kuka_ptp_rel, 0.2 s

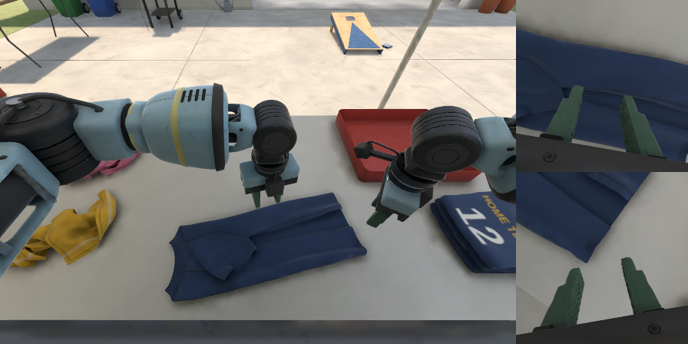R joints 124 59 -102 126 89 -83 7, 408 -257 133, 0 0 -100, 86 -51 1, 41. L joints 115 10 -95 94 89 -85 -80, 455 -22 112, -1 0 -100, 27 -96 -1, 40. Torso joints 410. Base. Head 0 50. Camera 189 0 531, 64 0 -77, 0 -100 0

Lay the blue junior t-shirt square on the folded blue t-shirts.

R: PTP_REL {A1 -0.52, A2 1.05, A3 0.14, A4 1.57, A5 -0.68, A6 -0.04, A7 8.04}
L: PTP_REL {A1 -0.29, A2 -2.96, A3 0.45, A4 -4.39, A5 0.11, A6 -0.15, A7 -2.25}
